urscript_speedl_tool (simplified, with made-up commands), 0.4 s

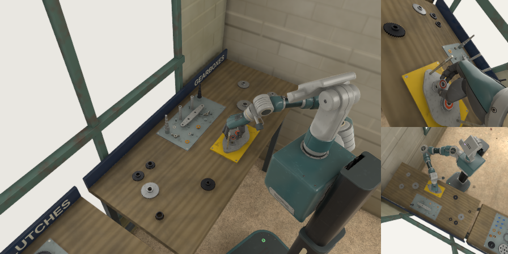R 198 1035 903, 0 100 0, -100 0 8, 21, tips 15 28 124, 24 65 125, 5 64 125, -10 43 56, -22 42 51. Base. Camera 1091, 0 73 68, 100 0 0

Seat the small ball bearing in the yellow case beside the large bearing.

speedl(in_tool([0.000, 0.000, 0.024, 0.00, 0.00, 0.00]), a=5)
rq_move(238)
set_thumb([0.000, 0.000, 0.000])
set_index([0.000, 0.000, 0.000])
set_middle([0.000, 0.000, 0.000])
set_ring([0.000, 0.000, 0.000])
set_little([0.000, 0.000, 0.000])
set_base([0.000, 0.000, 0.000])
